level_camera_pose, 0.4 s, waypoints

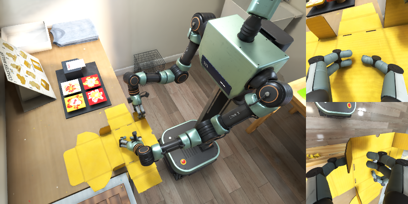R -11 975 587, 21 88 -42, 39 -47 -79, 40, tips 0 -30 130, 12 28 131, -12 28 131. L -70 1016 458, -43 62 65, 90 24 37, 19, tips 0 18 129, 12 -18 131, -12 -19 131. Base. Camera 1028, 6 82 58, 100 -7 0
R497744397521588458539453421040t500500500i500500500m500500500 L482754364457562565590524537019t500500500i500500500m500500500 B500500500

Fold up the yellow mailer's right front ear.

R500743389527579445535438429039 L484759365456562565590525537027t500507504m500499502
